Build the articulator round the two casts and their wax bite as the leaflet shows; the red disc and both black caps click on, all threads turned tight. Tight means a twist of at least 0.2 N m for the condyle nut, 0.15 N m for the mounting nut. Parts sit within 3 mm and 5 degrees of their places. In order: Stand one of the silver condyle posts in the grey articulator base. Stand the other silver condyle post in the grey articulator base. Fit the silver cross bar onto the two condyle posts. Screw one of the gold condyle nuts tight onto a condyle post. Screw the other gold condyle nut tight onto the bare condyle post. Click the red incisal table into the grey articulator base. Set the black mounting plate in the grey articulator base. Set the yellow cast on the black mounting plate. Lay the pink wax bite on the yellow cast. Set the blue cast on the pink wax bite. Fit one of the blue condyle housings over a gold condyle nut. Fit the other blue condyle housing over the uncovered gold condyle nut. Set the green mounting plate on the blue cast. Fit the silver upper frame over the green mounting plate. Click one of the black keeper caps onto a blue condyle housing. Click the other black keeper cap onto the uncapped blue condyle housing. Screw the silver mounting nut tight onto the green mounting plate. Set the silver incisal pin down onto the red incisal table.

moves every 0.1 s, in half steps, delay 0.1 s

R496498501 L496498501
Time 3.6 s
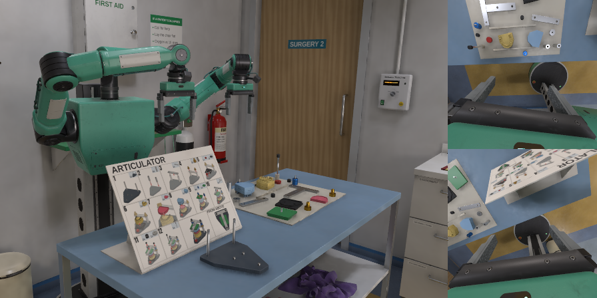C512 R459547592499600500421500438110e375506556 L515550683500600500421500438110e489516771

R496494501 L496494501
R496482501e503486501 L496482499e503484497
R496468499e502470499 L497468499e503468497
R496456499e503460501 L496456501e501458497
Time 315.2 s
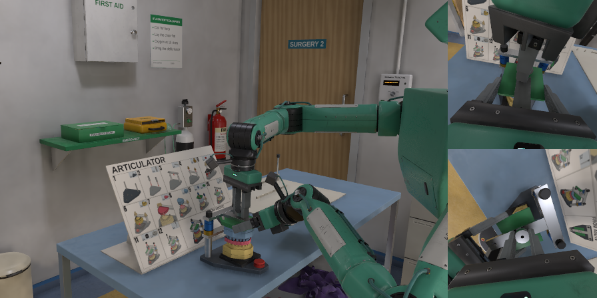C512 R514600511500600500442500582026e556542594 L517606507434551556564499577086e577595390

R503498500500600500500
R503498500500602500500
R503498500500602500500
R503498500498602501500
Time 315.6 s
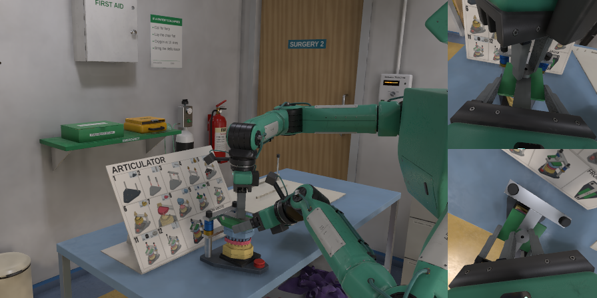C512 R514600511500600500499500600026e556543594 L517606507434551556564499577086e577595390

R501498502498602501500
R502498503500604500500
R501498502500604500500
R503498500498602501500
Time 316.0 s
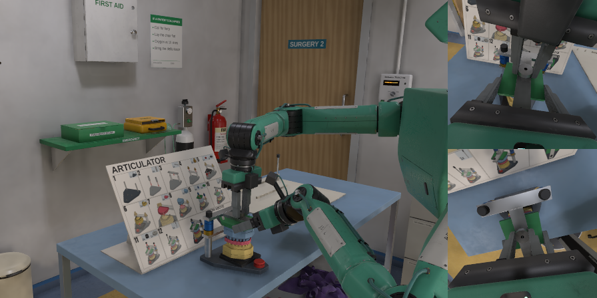C512 R514600511501600500577499564026e556544594 L517606507434551556564499577086e577595390

R503498500498602501500
R503498500500602500500
R503498500500602500500
R503498500500602503500
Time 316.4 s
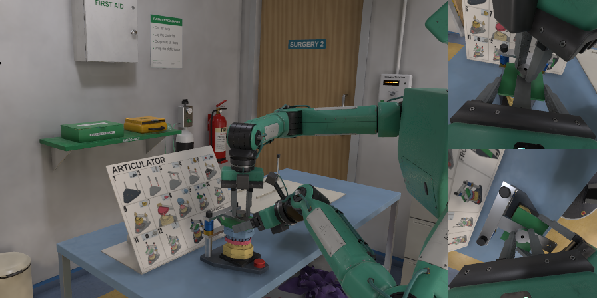C512 R514600511501600500600499491026e556545594 L517606507434551556564499577086e577595390

R501498502500602503500
R501498502500602500500
R501498502500602500500
R501498502500604503500
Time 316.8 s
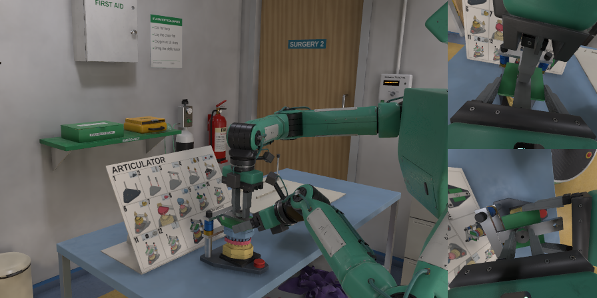C512 R514600511501600500565499424026e556547594 L517606507434551556564499577086e577595390

R501498502501602502500
R503498500500602500500
R503498500500602500500e502518496
R501498502501602502500
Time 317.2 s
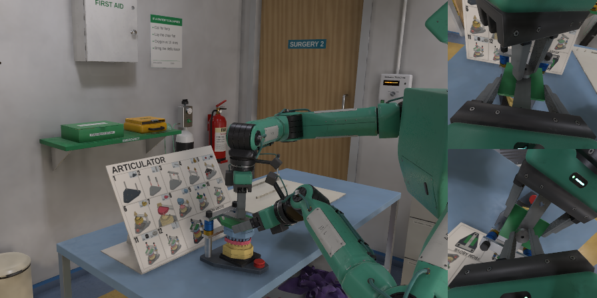C512 R514600511501600500492500400026e556549594 L517606507434551556564499577086e577595390

R501498502501604502500
R501498502500604500500
R501498502500602500500
R501498502501602502500
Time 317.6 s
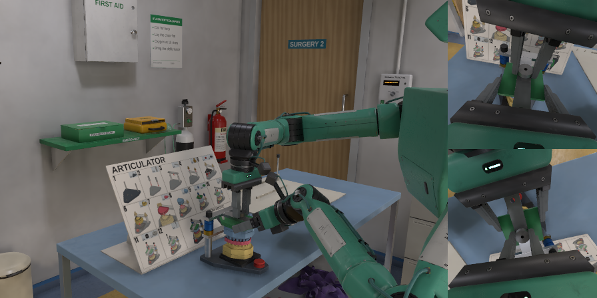C512 R514600511501600500424500436026e557552593 L517606507434551556564499577086e577595390

R503498500500602500500 L503498500
R503498500500596500500
R503498500500560500500
hold
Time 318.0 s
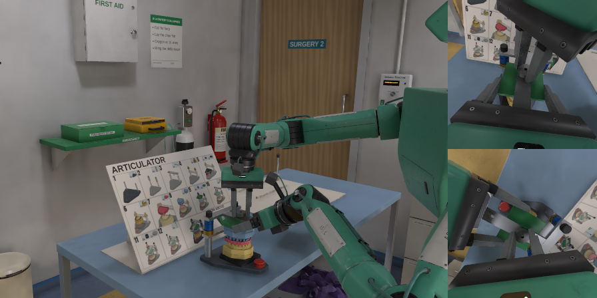C512 R514600511500600500400500498026e557555592 L517606507434551556564499577086e577595390

hold
hold
hold
R504498502500500500511
hold
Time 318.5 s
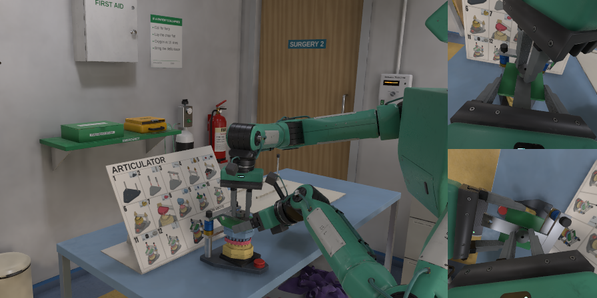C512 R514600511500600500401500515026e557555592 L517606507434551556564499577086e577595390

hold
R501498502
R501498502500494500500
R503498500501456502500
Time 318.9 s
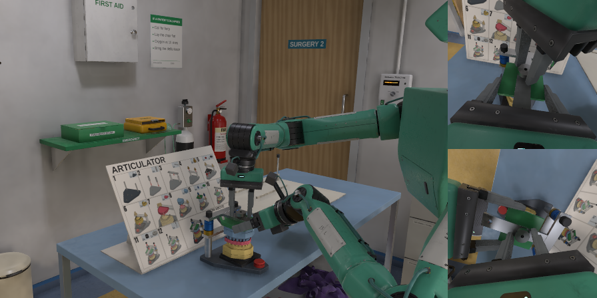C512 R514600511501600500401501515037e557555593 L517606507434551556564499577086e577595390

R503498500500418503500
R503498500500400500500
R502498503500398500500
R501496502500398500500
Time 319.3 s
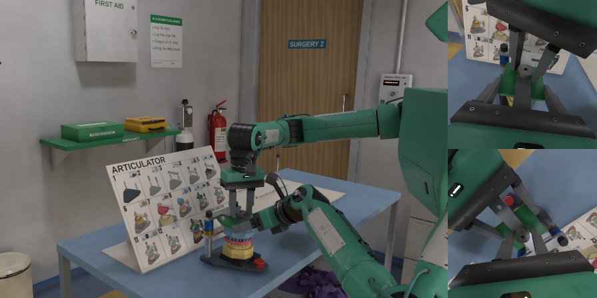C512 R514600511500600500411500455037e557553593 L517606507434551556564499577086e577595390

R503498500500398500500
R503498500500398500500
R501498502500396500500
R501498502500398500500
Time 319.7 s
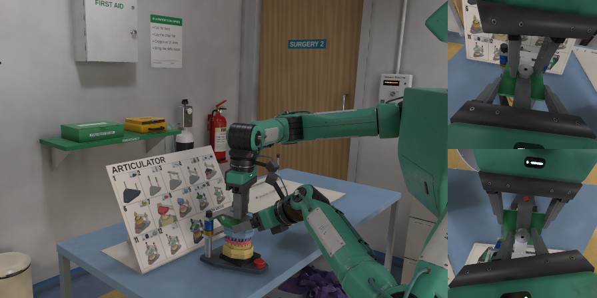C512 R514600511500600500469500405037e556550593 L517606507434551556564499577086e577595390

R503498500500398500500
R504498502498398501500
R504498502498398501500
R501498502500398500500
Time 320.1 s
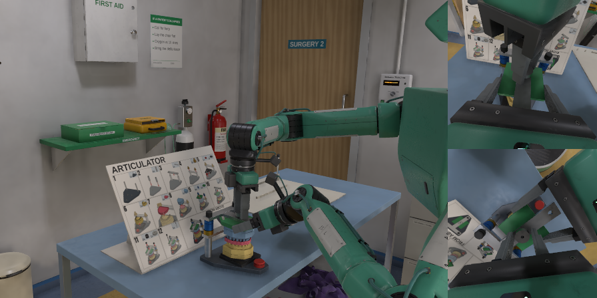C512 R514600511500600500545500411037e556548594 L517606507434551556564499577086e577595390

R503498500500396500500
R503498500500398500500
R503496500500398500500
R503496500500398500500
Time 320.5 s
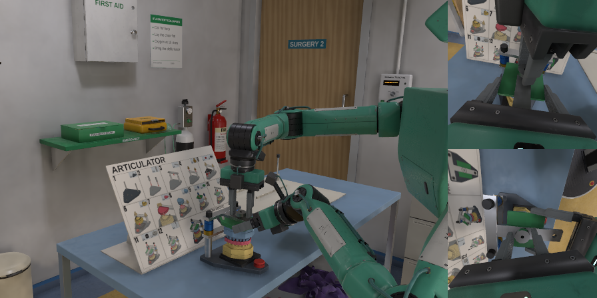C512 R514600511500600500591500460037e556546594 L516606507434551556564499577086e577595390

R501498502500398500500
R501498502500398500500
R503498500500396500500
R503498500500398500500
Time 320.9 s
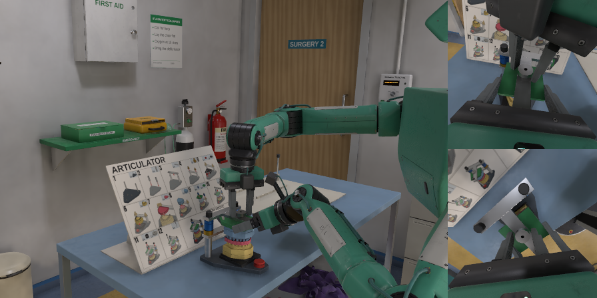C512 R514600511500600500589500545037e556544594 L517606507434551556564499577086e577595390

R504498502500398500500
R504498502500398500500
R501498502500398500500
R501498502500398500500
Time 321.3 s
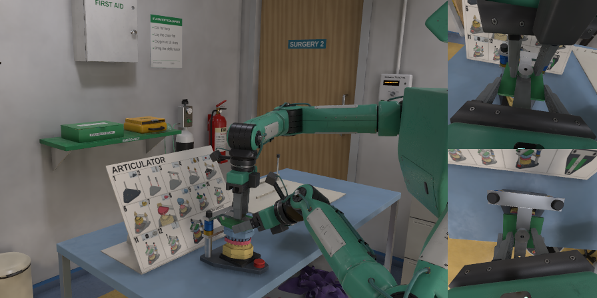C512 R514600511500600500540500592037e556543594 L517606507434551556564499577086e577595390

R503498500500398500500
R503498500500398500500
R503498500500404500500
R503498500500440500500
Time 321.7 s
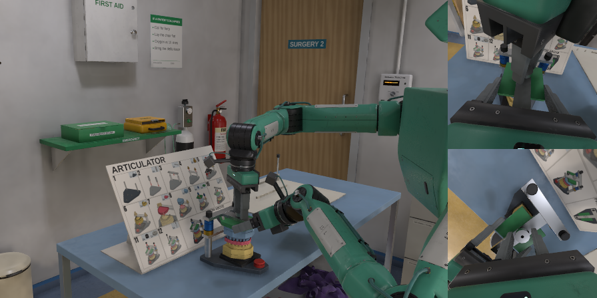C512 R514600511500600500464500593037e556542594 L517606507434551556564499577086e577595390

hold
hold
R501498502500500500463
hold
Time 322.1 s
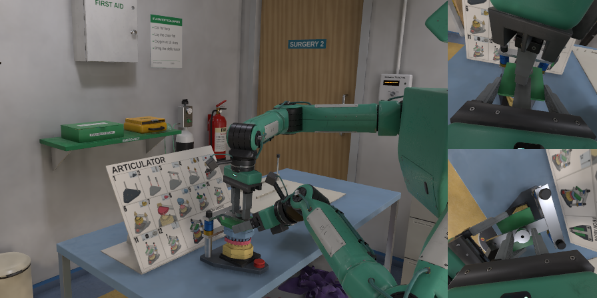C512 R514600511500600500441500581036e555542594 L517606507434551556564499577086e577595390

hold
hold
R504498502498508501500
R504498502498544501500
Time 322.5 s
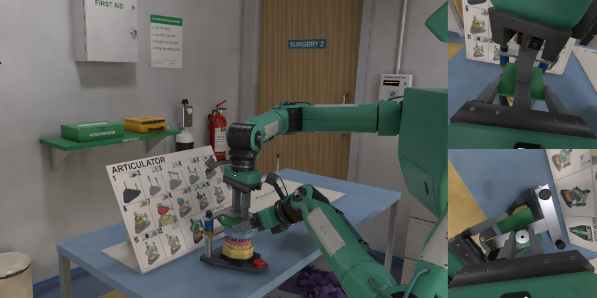C512 R514600511500600500441500581026e555542594 L516606507434551556564499577086e577595390

R503498500500582500500
R503498500500598500500
R503498500500602500500
R503498500498604501500
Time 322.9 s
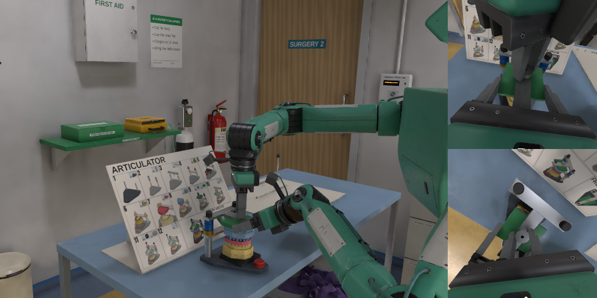C512 R514600511500600500498500600026e556542594 L517606507434551556564499577086e577595390

R503498500498604501500
R504498502500602500500
R503498500500602500500
R503498500498602501500
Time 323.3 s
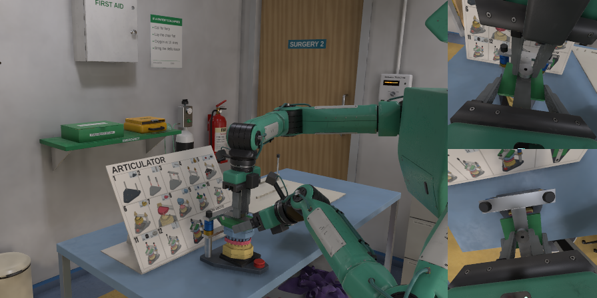C512 R514600511500600500562500578026e556544594 L517606507434551556564499577086e577595390

R503498500498602501500
R503498500498602501500
R501498502500602500500
R501498502500602500500
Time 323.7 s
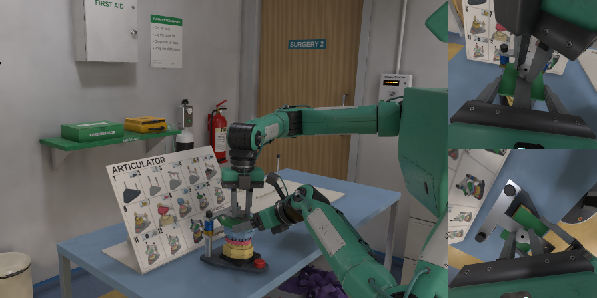C512 R514600511501600500600499502026e556545594 L517606507434551556564499577086e577595390

R503498500501602502500
R503498500500602503500
R503498500500602503500
R501498502500604500500
